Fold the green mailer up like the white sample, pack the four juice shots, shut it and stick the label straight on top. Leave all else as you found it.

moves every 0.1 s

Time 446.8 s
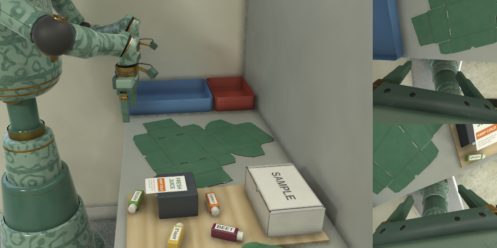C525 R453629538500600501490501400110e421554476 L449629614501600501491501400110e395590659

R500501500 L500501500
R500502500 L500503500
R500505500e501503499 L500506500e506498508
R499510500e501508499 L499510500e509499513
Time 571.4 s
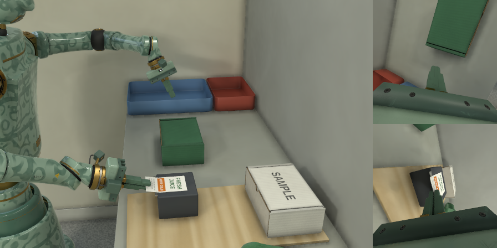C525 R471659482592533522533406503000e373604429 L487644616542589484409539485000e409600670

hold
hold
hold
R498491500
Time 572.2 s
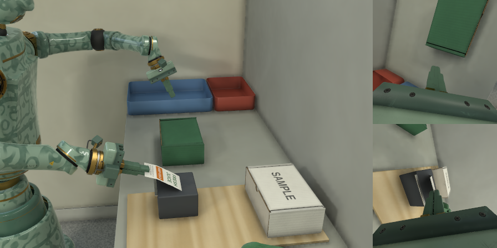C525 R470646482591534522534406503000e368600428 L487644616542589484409540485000e409600670

R500494500
hold
hold
R505500516500500498500
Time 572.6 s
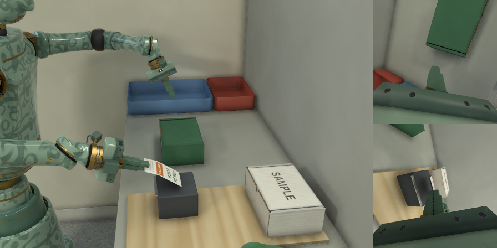C525 R470645482591534523534406503000e367599428 L487644616542589484409539485000e409600670

R512500533501500497500
R517500548501501495500
R519499555500501494500e549520521
R519498559500500493500e552520528
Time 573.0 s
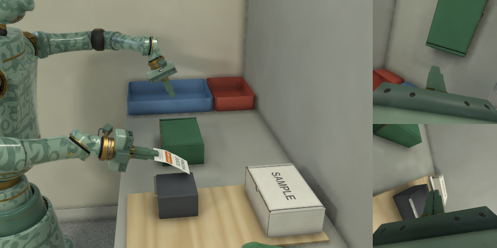C525 R478644500593528522528404502000e384607433 L487644616542590484409539485000e409600670

R519498560501500493500
R515500560501500494500
R511501561501501494500 L501501498
R506503561501501493500e537526546 L507502486
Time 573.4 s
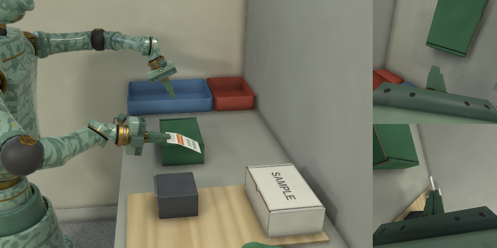C525 R485643525596519522519402502000e404617448 L488644615542590484409539485000e409600669

R501506562501500493500e531526549 L514503471
R496507561500500493500e524528550 L521504457
R492509560501500493500e518529552 L526505449
R489510560501500493500e513527554 L527506445
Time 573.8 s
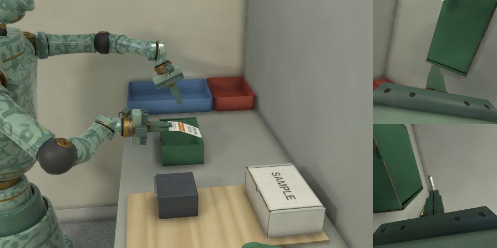C525 R485646551597509521509400501000e415630470 L495646599541590484409539485000e417600654

R489510558501500493500e509524554 L527505446
R491514546500500494500e503519545 L523504453
R493518532500500496500e499514532 L518504463
R496513516 L510502479
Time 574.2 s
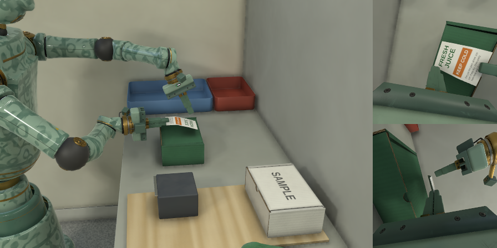C525 R482651571598500521500400500000e417639489 L505647579541590484409539485000e422600629

hold
hold
L500501501500500499500
hold
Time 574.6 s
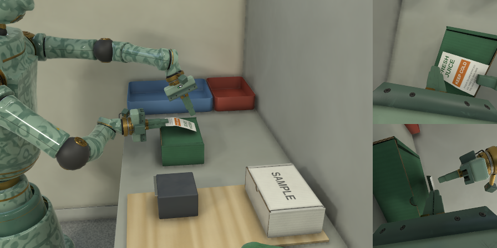C525 R482652573598500521500400500000e417639490 L506648578542590484409539485000e422601626

R499502500 L499501500
R497507500500499500500
R495513499 L499502500
R497515499500499499500 L499511498
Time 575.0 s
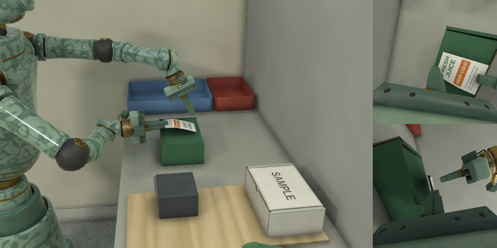C525 R481655572598500522500400500000e417640490 L505648578542589484409540485000e422601626

R498513499 L499521496
R499508500 L499527496
L499527497500499500500
L499522498
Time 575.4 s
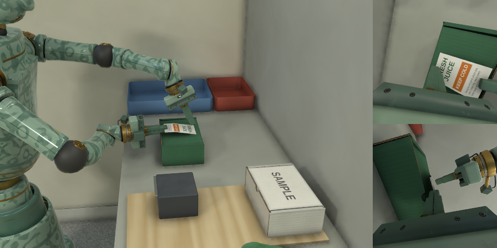C525 R481658572597500522500400500000e416642490 L505658576542590484409539484000e422606624

L499517499
L499510500
hold
hold
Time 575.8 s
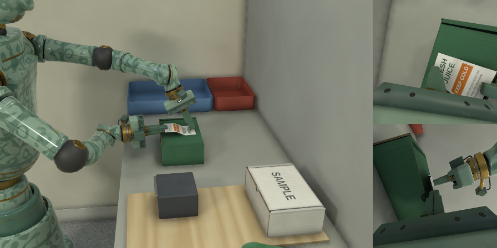C525 R481658572597500522500400500000e416641490 L505661576542589484410540484000e421608624

R499500500500499500513
R499499500
R499498500
R498498500
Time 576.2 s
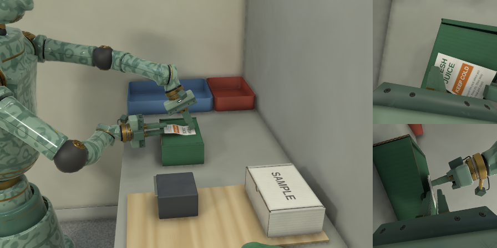C525 R480658572597500523500400500013e416641490 L505661576542589484410540484000e421608624

R485499496
R472498489e493506485
R471489474e492500470
R477480461e492491459 L500505500
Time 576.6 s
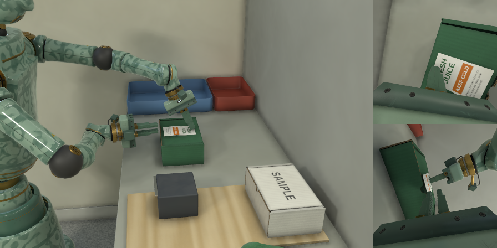C525 R471655567597500523500400500013e413643483 L505661576542589484410540484000e422608624

R485477459e492486458 L500497500
R490480467e494486466 L496489500
R495488481 L479489498
L460495496e497492541
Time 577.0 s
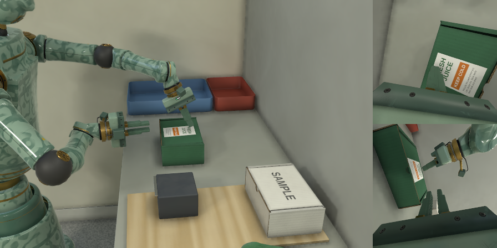C525 R466647554597500523500400500013e410638469 L502657575542589484410540484000e422606629

L449501496
R500501500500501500500 L457507496
L477515497
L493518499
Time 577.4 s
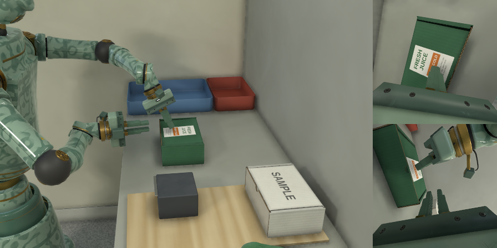C525 R466647554597500523500400500013e410638469 L486660574543589484410540484000e420606641

L499513500
L499504500
L499495500
L508489501
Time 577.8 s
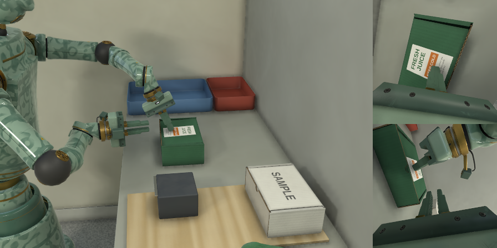C525 R466647554597500523500400500013e410638469 L486661574542589484410540484000e420607641

L526489503
L531499503
L519512501
L506516501
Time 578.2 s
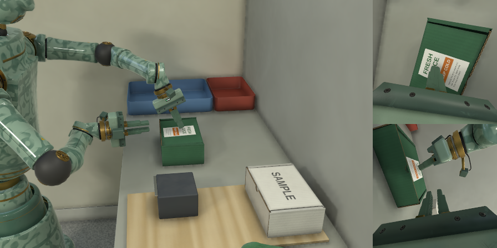C525 R466647554597500522500400500013e410638469 L495660575541590484409539484000e421607634

L500512500
L500504501
L500495501
L509489502
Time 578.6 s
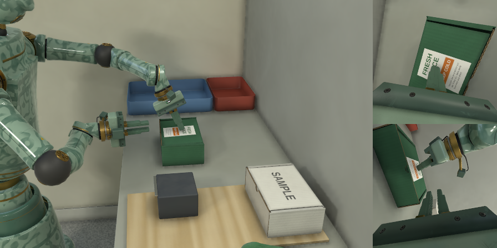C525 R466647554597500523500400500013e410638469 L495660575542589484409539484000e421607634

L528489503
L533499502
L519512501
L505516501
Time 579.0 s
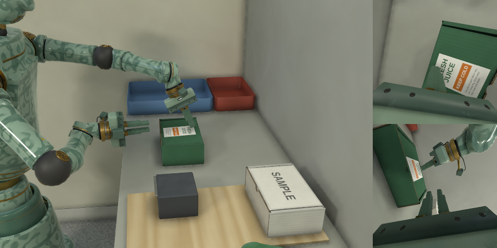C525 R466647554597500522500400500013e410638469 L506660576541590484409539484000e422607623

L500511501
L500505501
L500497501
L499487502
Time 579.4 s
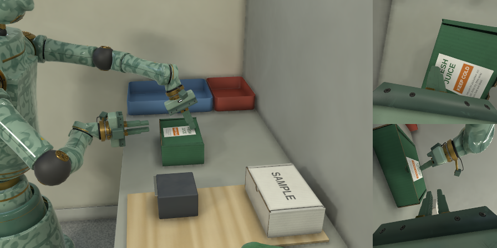C525 R466647554597500523500400500013e410638469 L506660576542589484409539484000e422608623

L496476505e502483514
L495477506
L496488504
L499498501
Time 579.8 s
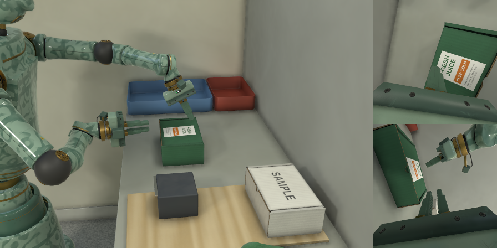C525 R466647554597500523500400500013e410638469 L504652578542589484410540484000e422603628

hold
hold
R499501500500500500540 L490495511500500500540
R499501500500500500540 L481488524500500500540
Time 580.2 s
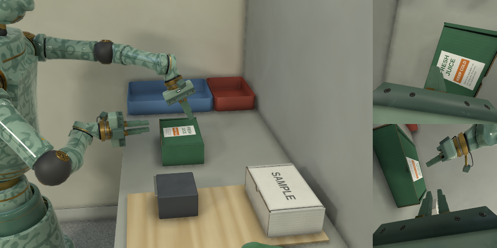C525 R466647554597500523500400500028e410638469 L503651579542589484409539484000e422603631

R499501501500500500540 L473482537500500500540
R499501501500500500517 L468479542500500500540
R500501500 L465477544500500500530
L465477543
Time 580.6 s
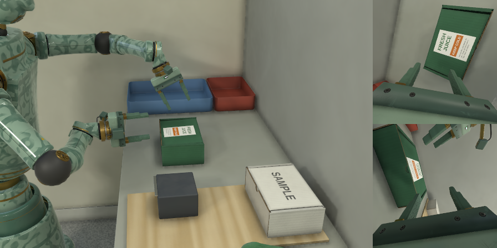C525 R466647554597500523500400500070e410638469 L493644594543589484410540484070e417599655

L470480538e477484542
L476486529
L486493516
L495498506
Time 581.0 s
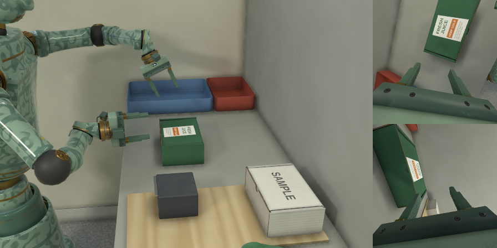C525 R466647554597500523500400500070e409638469 L482636608543589484410541484070e409595669

hold
hold
L499501500
hold
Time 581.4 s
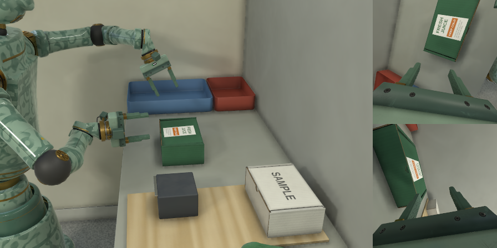C525 R466647554597500523500400500070e409638469 L482636609542589484410540484070e409595669

hold
hold
hold
hold
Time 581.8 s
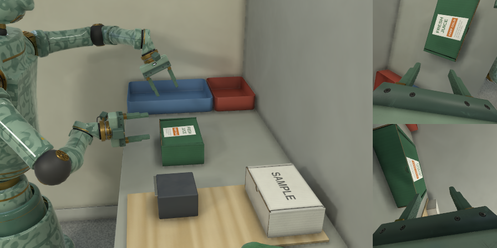C525 R466647554597500523500400500070e409638469 L482636609542589484410540484070e409595669

hold
hold
hold
hold
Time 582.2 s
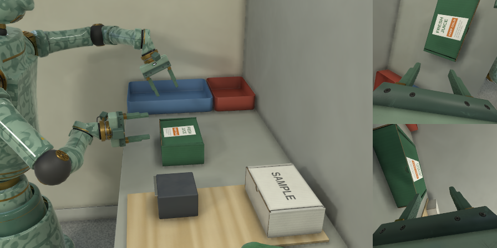C525 R466647554597500523500400500070e409638469 L482636609542589484410540484070e409595669

done
